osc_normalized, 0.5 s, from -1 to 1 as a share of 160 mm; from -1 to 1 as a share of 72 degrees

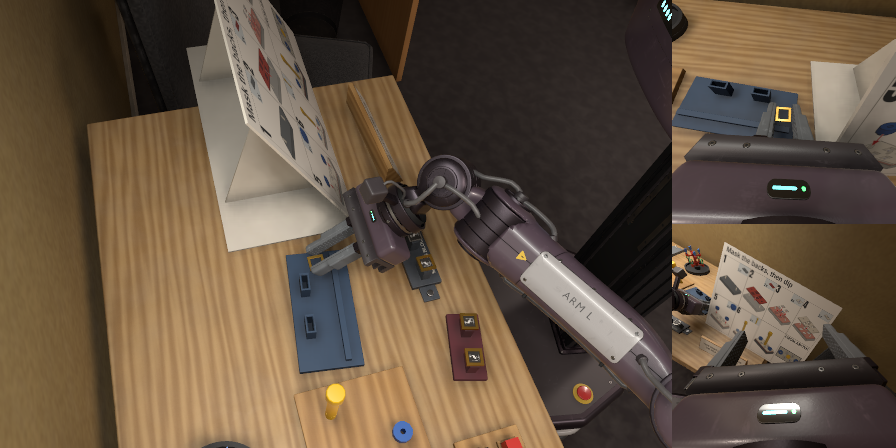R 467 -262 1169, 80 44 -41, 58 -73 36, 110. L 564 131 883, 76 12 -64, 16 -99 0, 22. Base. Camera 626 519 1607, -11 -52 -85, -99 9 7

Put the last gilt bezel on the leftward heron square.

[0.000, 0.000, 0.000, 0.000, 0.000, 0.000, -1.00, 0.002, -0.003, 0.065, 0.000, 0.000, 0.000, 0.66, 0.000, 0.000, 0.000]
